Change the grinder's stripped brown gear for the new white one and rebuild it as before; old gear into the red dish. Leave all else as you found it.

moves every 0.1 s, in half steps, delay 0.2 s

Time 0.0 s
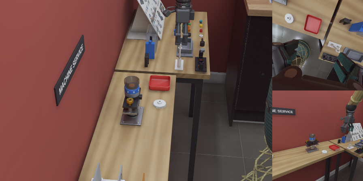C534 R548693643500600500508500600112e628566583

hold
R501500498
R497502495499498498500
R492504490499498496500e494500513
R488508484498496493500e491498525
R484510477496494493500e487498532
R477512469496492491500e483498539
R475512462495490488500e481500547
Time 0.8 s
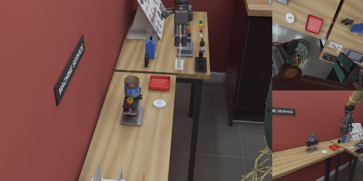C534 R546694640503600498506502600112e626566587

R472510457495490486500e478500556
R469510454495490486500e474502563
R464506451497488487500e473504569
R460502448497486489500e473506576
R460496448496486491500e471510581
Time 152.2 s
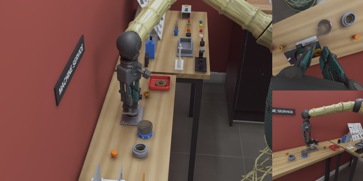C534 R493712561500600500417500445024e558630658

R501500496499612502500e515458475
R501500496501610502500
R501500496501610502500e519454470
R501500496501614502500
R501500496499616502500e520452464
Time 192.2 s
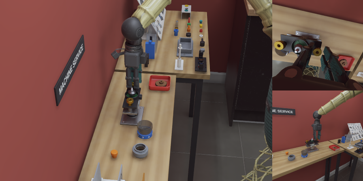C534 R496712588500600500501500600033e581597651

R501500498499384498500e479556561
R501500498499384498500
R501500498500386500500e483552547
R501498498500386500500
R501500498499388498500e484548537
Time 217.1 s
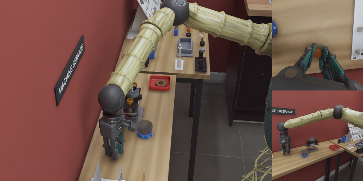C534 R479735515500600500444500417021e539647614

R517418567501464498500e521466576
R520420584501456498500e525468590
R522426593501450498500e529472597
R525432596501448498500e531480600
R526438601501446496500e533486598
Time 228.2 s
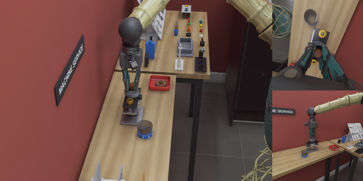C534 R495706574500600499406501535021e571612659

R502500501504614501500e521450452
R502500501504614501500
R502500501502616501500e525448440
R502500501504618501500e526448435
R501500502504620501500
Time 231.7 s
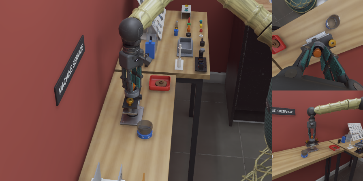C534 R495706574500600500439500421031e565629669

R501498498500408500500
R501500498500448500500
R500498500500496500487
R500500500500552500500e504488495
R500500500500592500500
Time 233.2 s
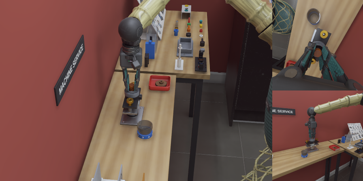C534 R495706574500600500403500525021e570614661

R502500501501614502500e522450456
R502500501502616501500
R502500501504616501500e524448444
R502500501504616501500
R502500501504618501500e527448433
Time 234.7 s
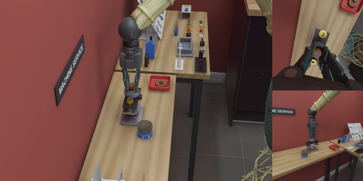C534 R495706574500600499599500485021e588582612

R500500500500500500500
hold
hold
hold
R501500502502448499510
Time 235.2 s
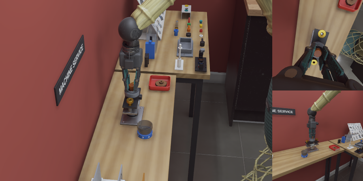C534 R495706574500600499599500484021e588582612

R501500504502398499500e478522581
R501500504499380498500
R499500502499378498500
R501498496499380498500e472542588
R502500494499380498500
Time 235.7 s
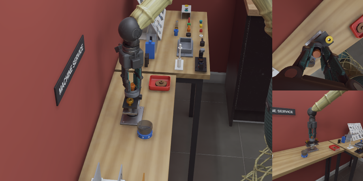C534 R495706575500600500579500561032e583588629

R500500500499380498500e470550579
R500500500498380499500
R499500498498382499500e472552563
R501500498501384498500e472554557
R501502498501386498500
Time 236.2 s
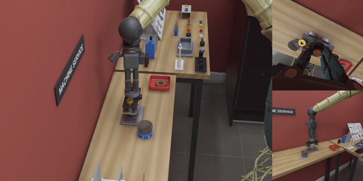C534 R495706574500600500480500598032e576601649

R501502498499386498500e477552546
R501500498499388498500
R501500498499390498500e480548536
R501498498501392498500
R501500498500392500500e481546530
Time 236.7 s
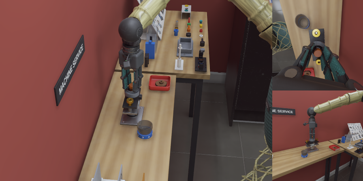C534 R495706574500600500405500531032e570615661

R501500498498390499500
R500500500499390498500e483546524
R501500498501392498500
R501500498501392498500e485540519
R501498498499392498500
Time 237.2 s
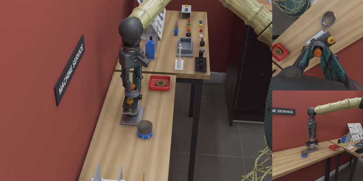C534 R495706574500600500424500435031e566626668

R500500500499392498500e487540517
R501502498500396500500
R501500498500426500500
R501498498500470500486
R500500500500524500500e501498498
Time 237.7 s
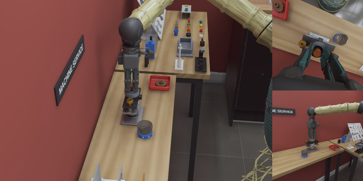C534 R495706574500600500504500400031e563635672

R500500500500572500500
R501500496500600500500e509470488
R501500498501608502500
R501500498501610502500e511462482
R501500498501610502500
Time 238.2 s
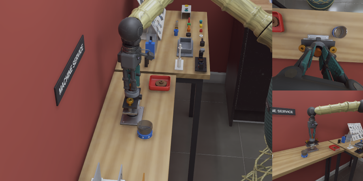C534 R495706575500600500445500416021e565629669

R501500498499608502500e514462479
R501500498501610502500
R501500498501610502500e516458473
R501502498501610502500
R500502500501608502500e517456469
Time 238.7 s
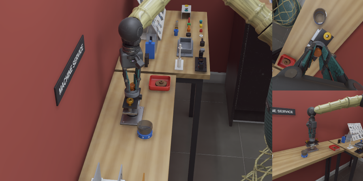C534 R495706574500600500400500503021e569618664

R502502501501610502500
R502502501501612502500e521452462
R502502501501614502500
R502500501502616501500e524450451
R502500501502616501500
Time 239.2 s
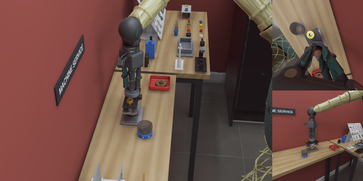C534 R495706574500600499452501588021e574606654

R502500501504618501500e526448437
R501500502504620501500
R501500502504620501500e529450425
R501500502504620501500
R501500502504620501500e531454411
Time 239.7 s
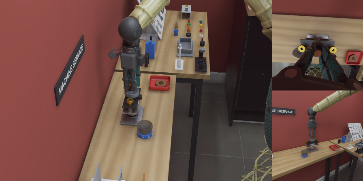C534 R495706574500600499557501582021e581593638

R501500502504620501500
R501500504504620501500e529464402
R501500504504598501500
R501500504504550501500
R501500504502492501510
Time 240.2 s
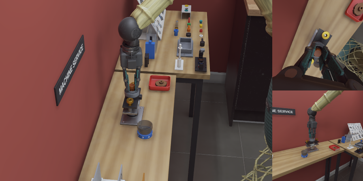C534 R495706574500600499600500491021e587583615

R501500504502432499500e486516552
R501500502501392498500
R500500500501380498500e471536592
R501500498501378498500
R501500498499380498500e469544583
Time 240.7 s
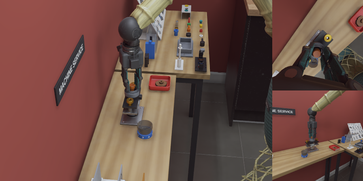C534 R495706575500600500587500550032e584588628

R499500498499380498500e470550579
R499500498499380498500
R501500498499382498500e471552567
R501500498498384499500
R500502500498384499500e475552553
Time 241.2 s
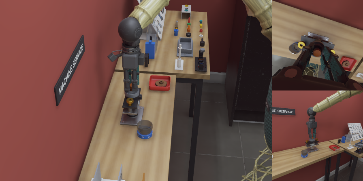C534 R495706574500600500493500600032e576601648

R501500498501386498500e477554547
R501500496501388498500
R501500498499388498500e479548538
R501500498499390498500
R500500500501392498500e481546530
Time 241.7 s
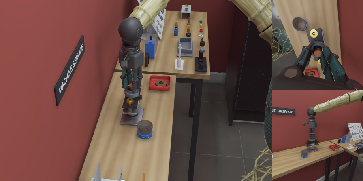C534 R495706574500600500409500542032e570614661

R501500498501392498500
R501500498499390498500e484544527
R501500498499390498500
R500500500499390498500e486542521
R501500498498392499500
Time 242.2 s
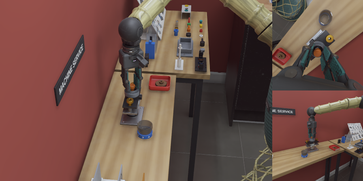C534 R495706574500600500416500445032e566626668

R501500498500392500500e487540517
R501500498501394498500
R501500498501406498500e489532511
R501500498500442500500
hold
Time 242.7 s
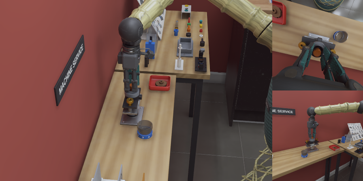C534 R495706574500600500498500400032e563635672

hold
hold
R500500500500546500486
R500500500500590500500e509472490
R501498498499608502500
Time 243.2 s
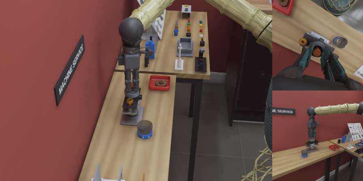C534 R495706574500600500494500400028e563635671

R501498498499610502500e512466487
R501498498501610502500
R501498498501608502500e514462481
R501498498501594502500
R501498498500568500500
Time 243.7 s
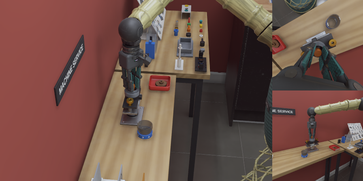C534 R495706575500600500412500452021e566625668

R501498498500546500500
R501498498500536500500e504488493
R501498498499536502500
R501498498499536502500
R501498498502538501500e505486491
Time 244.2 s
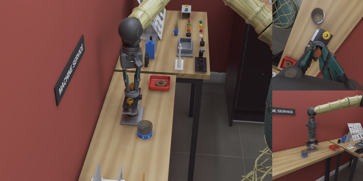C534 R495706574500600500400500498021e568620665

R501498498502560501500
R501498498501588502500e515464475
R502498499501606502500
R502498501501612502500e523450463
R502498501501614502500
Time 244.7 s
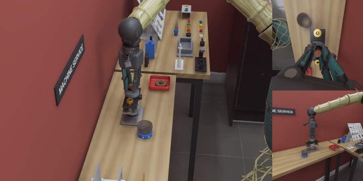C534 R495706574500600500420500560021e571612659

R502498501501614502500e523448453
R502498501504600501500
R502498501504570501500e514468464
R502498501502548501500
R501498502502540501500
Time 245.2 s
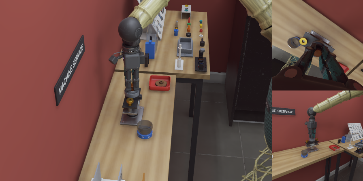C534 R495706574500600500499500600021e576601649

R501498502502540501500
R501498502502540501500
R501498502502540501500e511484476
R501498502502544501500
R501498502502546501500
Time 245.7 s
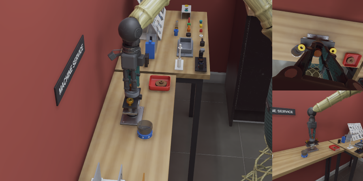C534 R495706574500600500537500593021e579596642

R501498502502548501500e510480470
R501498502502548501500
R501498502502548501500
R501498502502542501500
R501498502502528501500e508488479
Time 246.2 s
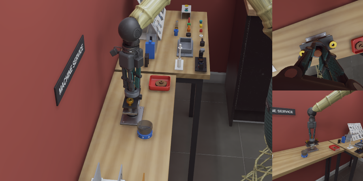C534 R495706574500600499573500568021e582591634

R500500500500500500500
hold
hold
hold
hold
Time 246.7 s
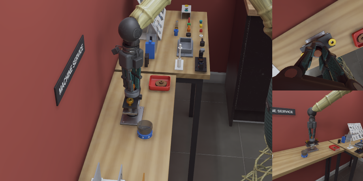C534 R495706574500600499579500562021e582590633

R500500500500498500510
hold
hold
R502486499
R503468497500498500540
R511464476500494500540
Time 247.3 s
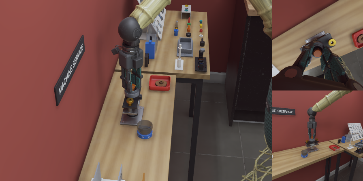C534 R495706574500600499578500562032e583590633

R524474449500488500532
R536500423502482501500e500494463
R542528408502478501500e487502451
R541554412501478498500e476510446
R535572425500482500500e469516448
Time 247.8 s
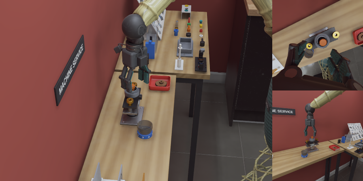C534 R500701561500600500571500570075e584588625

R526576445500488500500e468522458
R515570467500492500500e469524469
R506556485
R504540495498498499500
R502522499
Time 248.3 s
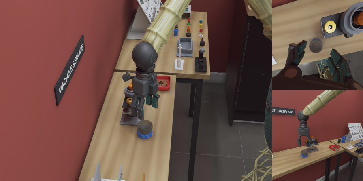C534 R507719546500600501561499579075e576593614

hold
hold
R500500500
hold
hold
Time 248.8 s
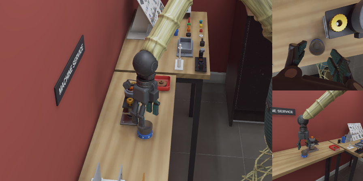C534 R507724545500600500561500579075e574594614

hold
R501516498
R499534498
R497548497
R499548498
R500536500e484514491
R500524500e488510497
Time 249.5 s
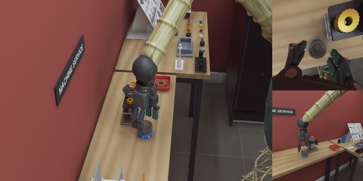C534 R507731545501600500561500579075e570597611

R500512500e495504496
R500504500e501500498
Re502500501
R502500501499500502477
hold
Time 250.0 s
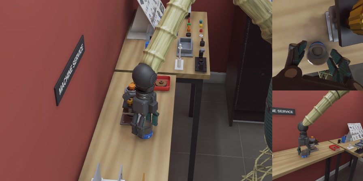C534 R507736545500600500561500579075e569599610

R501498498
hold
hold
R500500500500500500496
hold
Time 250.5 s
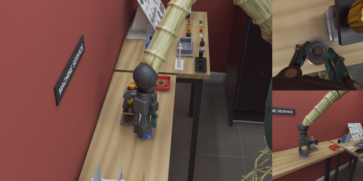C534 R507736545500600500561500579055e569598610

hold
R500478500
R500452500e516482517
R499422504500498500500e527474530
R495404511501496498500e535470539
R490392522501490498500e538472550
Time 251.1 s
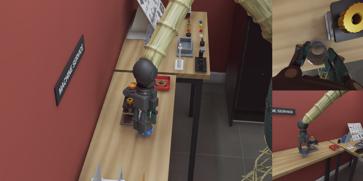C534 R507727545499600500561501579055e573595613

R487392532501482498500e534476559
R480396544500476500500e529486568
R474406557500470500500e524494573
R468420570501462498500e514506578
R466438578501458498500e505516580
